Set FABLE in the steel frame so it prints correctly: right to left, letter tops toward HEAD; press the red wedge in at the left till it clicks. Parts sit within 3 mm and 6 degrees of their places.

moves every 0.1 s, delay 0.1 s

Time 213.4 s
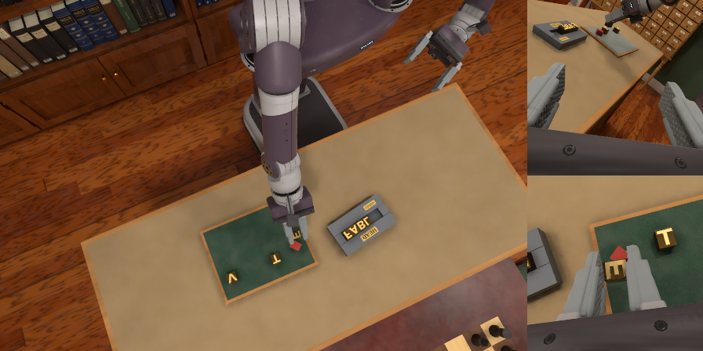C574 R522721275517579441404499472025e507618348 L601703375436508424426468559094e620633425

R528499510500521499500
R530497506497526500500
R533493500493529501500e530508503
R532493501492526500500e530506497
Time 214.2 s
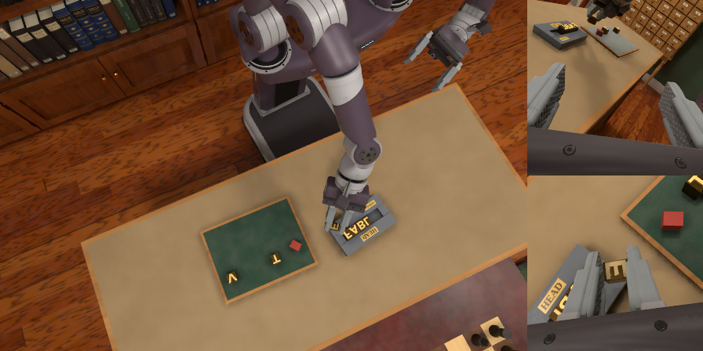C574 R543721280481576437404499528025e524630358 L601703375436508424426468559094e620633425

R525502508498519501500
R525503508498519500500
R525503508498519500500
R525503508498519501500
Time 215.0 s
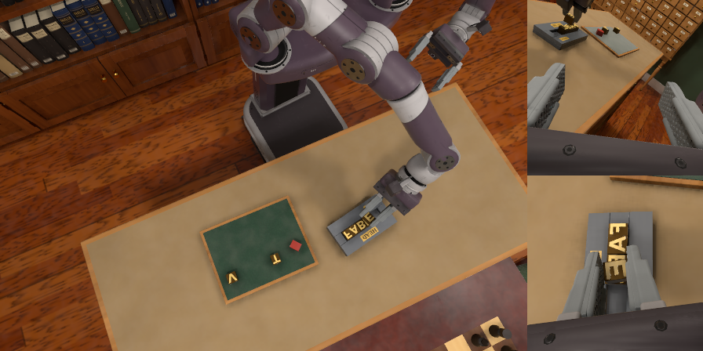C574 R565724287447571454434499575025e550646351 L601703375436508423426468559094e620633426

R510502505500508500500
R504501502
hold
hold
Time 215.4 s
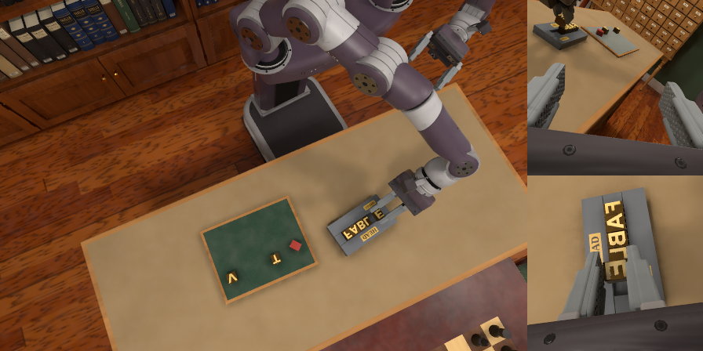C574 R571725289441571461444499583025e556653349 L601703375436508423426468559094e620633426

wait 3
R498498500499501500500
hold
R498499500500500500500
hold
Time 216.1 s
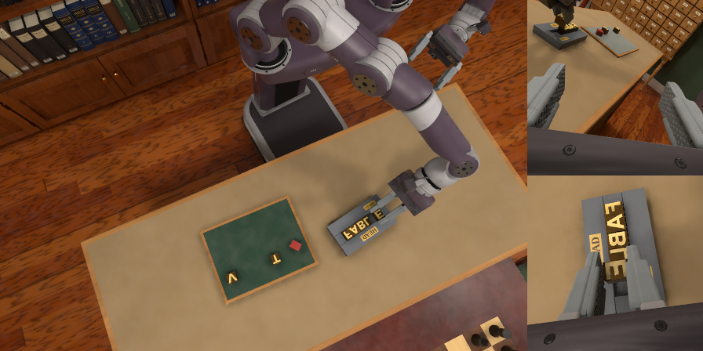C574 R570725289441571461444500583025e556653349 L601703375436507424426468559094e620633426

hold
R497500500
R495503500500501500500
R495506500
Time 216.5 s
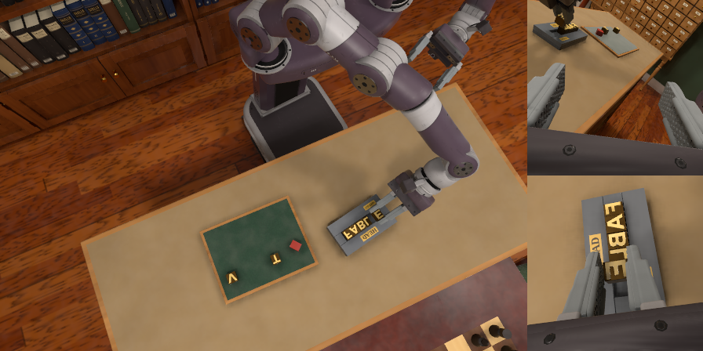C574 R570725289441571461444499583025e555653349 L601703375436507424426468559094e620633426

R496508500500501500500
R497510500
R498511500
R498510500
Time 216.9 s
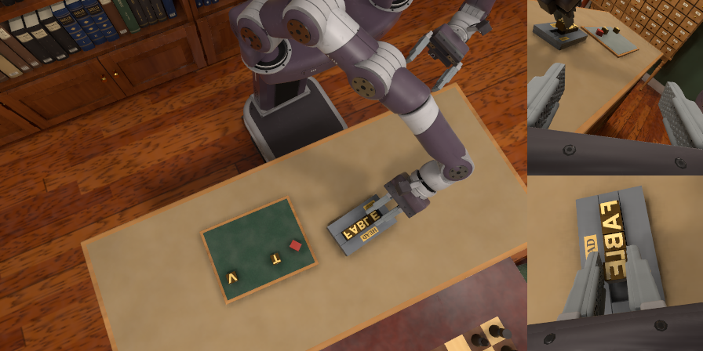C574 R569729289440571462445499584025e555655348 L601703375436508424426468559094e620633426

R498508500
R498506500
R498504500
R498503500
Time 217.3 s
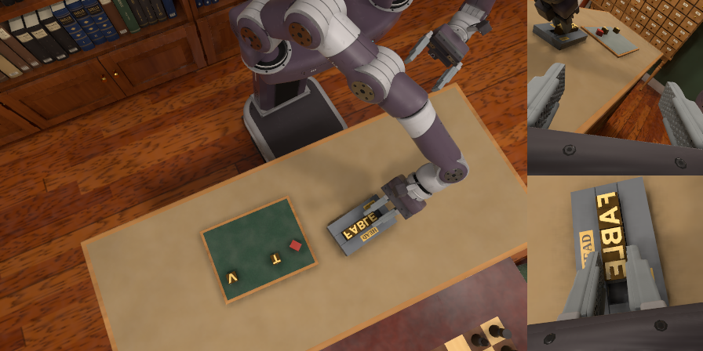C574 R568733288440571462445499584025e556657348 L601703375436508424426468559094e620633426

R499502500
hold
hold
R499500500
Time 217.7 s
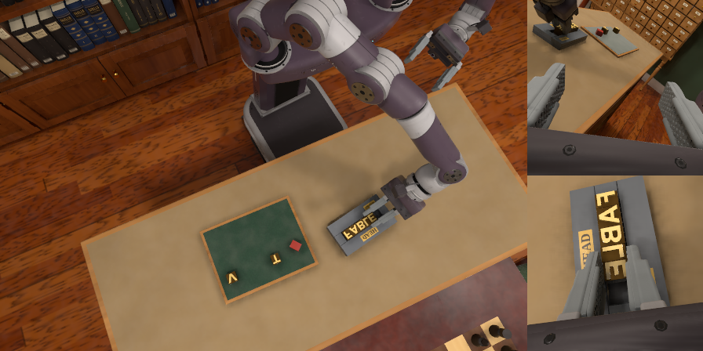C574 R568734288440570462445499584025e556658347 L601703375436507424426468559094e620633426

R499499500500500499515
R499499500500500499510
hold
hold
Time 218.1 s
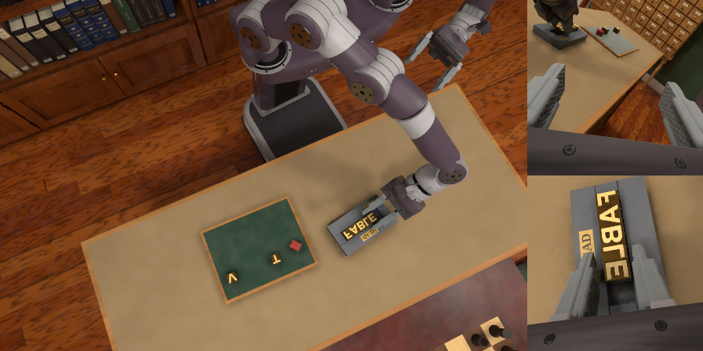C574 R568734288440571462445499584035e556658347 L601703375436508424426468559094e620633426

R499498501
R499493501
R498488500
R493483498500498500504
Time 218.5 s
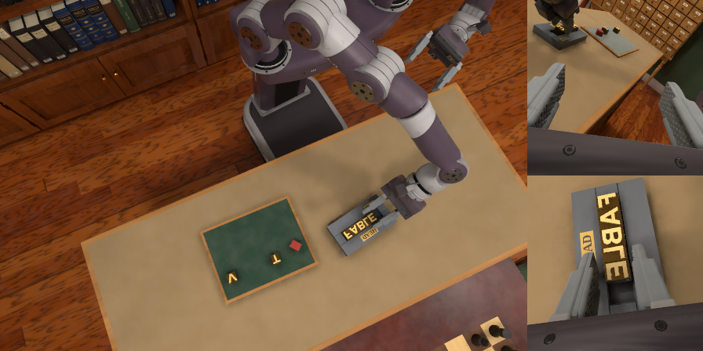C574 R568732288441571462445499584035e556657348 L601703375436507424426468559094e620633426

R486479496499496501507
R474479492498492501500
R463481488498489502507
R454486485498487503500
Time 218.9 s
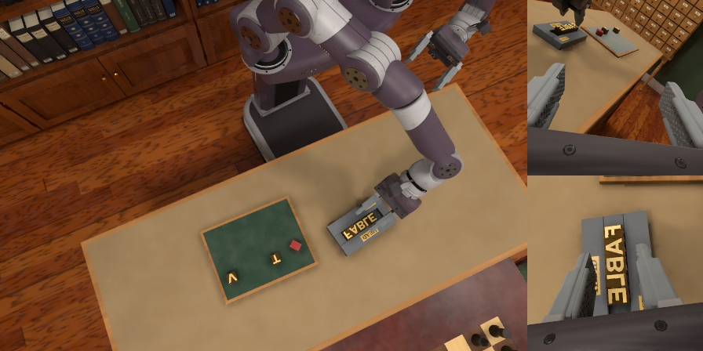C574 R561724285444570456438500579049e551648349 L601703375436507424426468559094e620633426

R449490483497485503500
R447495482497483503500
R446498483497483503500
R448502484497484503500
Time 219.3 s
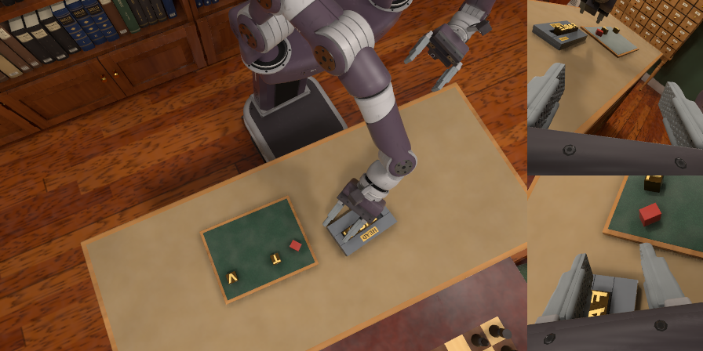C574 R540721277453566441422500563049e536638352 L601703375436507424426468559094e620633426

R451505485497485503505
R460507488497487503500
R469507492498491502497
R483504496499495501500e490501499
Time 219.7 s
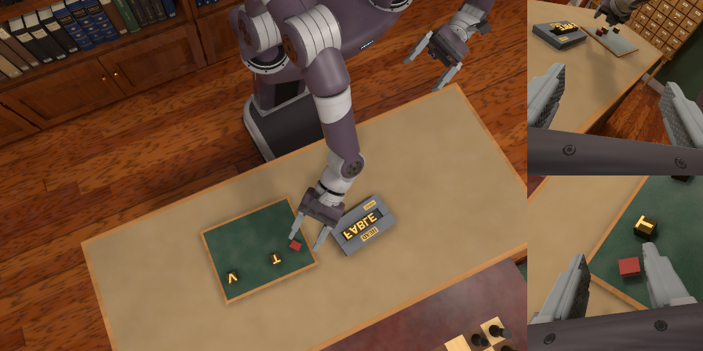C574 R522723271464562430411500546054e522636353 L601703375436508424426468559094e620633425

Re497499498
R499499500
hold
hold
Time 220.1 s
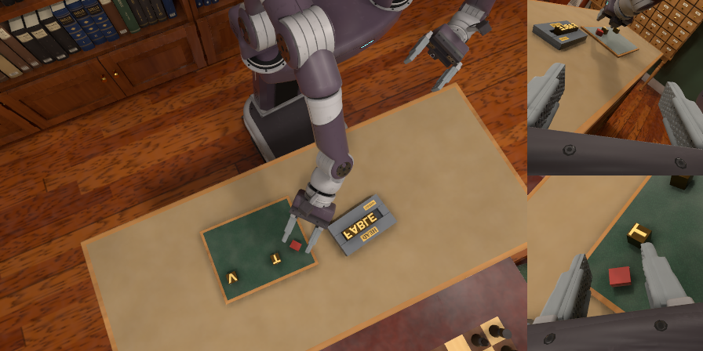C574 R519724270466562429410499543051e519636353 L601703375436507424426468559094e620633425

hold
R499503498500501500493 Le495503501
R498507496500501500486
R497512496500502500500
R498513497e504508490 Le499499500
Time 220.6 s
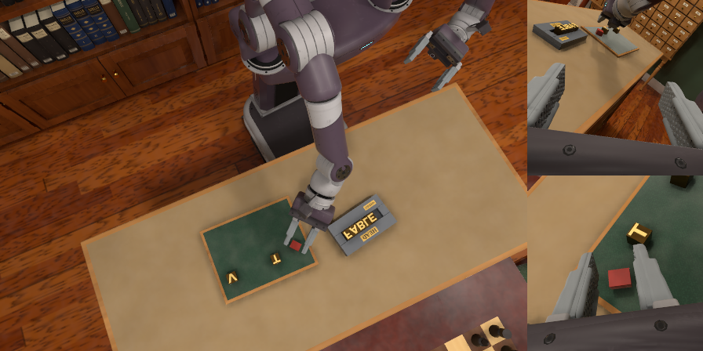C574 R519726269465562430410499544037e519638352 L601703375436508424426468559094e619633426

R499514498e504509491
R499513500e502509494
R499510501e501508496
R499507501 Le503500499
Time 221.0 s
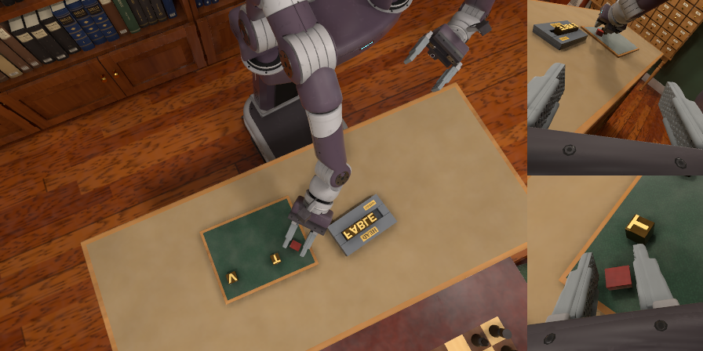C574 R518732268464562430411499545037e521642349 L601703375436508424426468559094e618633426

hold
R500501501
R500500501
hold
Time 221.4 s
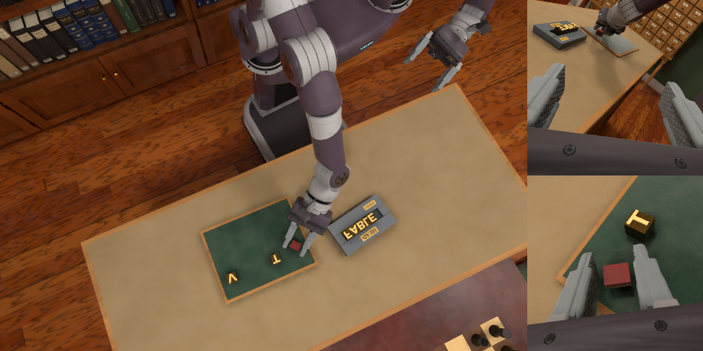C574 R518734268464562430411499545037e521643348 L601703375436508424426468559094e619633426

hold
hold
hold
R500499501
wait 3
R499499501499500499463
hold
R499499501500500500500
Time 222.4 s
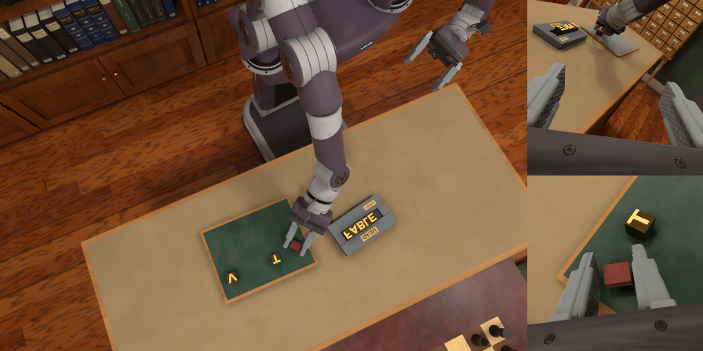C574 R518734268464561430411500545024e521643348 L601703375436508424426468559094e619633426

hold
R500496500
R500490500
R502484502500501500500
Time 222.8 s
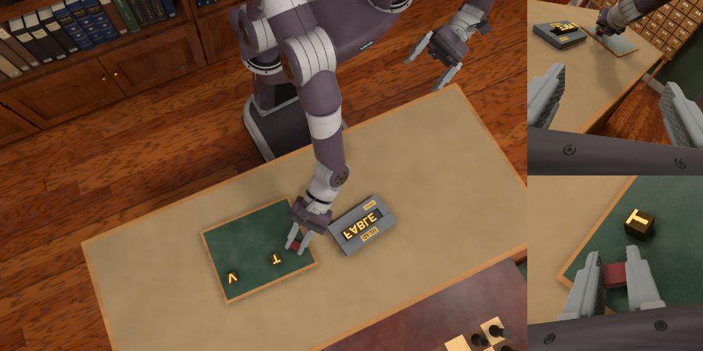C574 R518733268464561430411500545024e521643348 L601703375436508424426468559094e619633426

R505479504500502500500
R512477506500504500500
R523479509500507500500
R534484513500510500500
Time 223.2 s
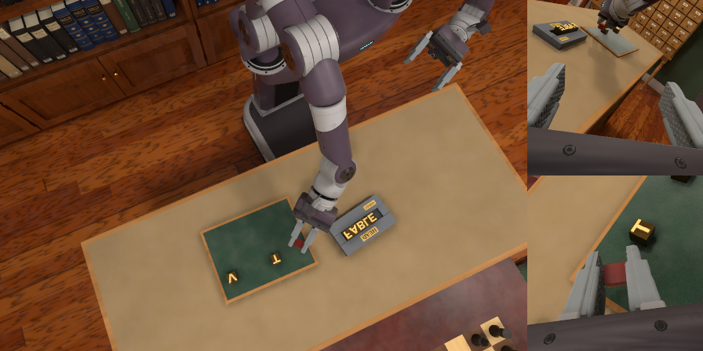C574 R521726270463561431412500548024e522638351 L601703375436508424426468559094e619633426

R542489516500512500500
R547493519500513500500
R549497520500514499500
R550500521500514499500
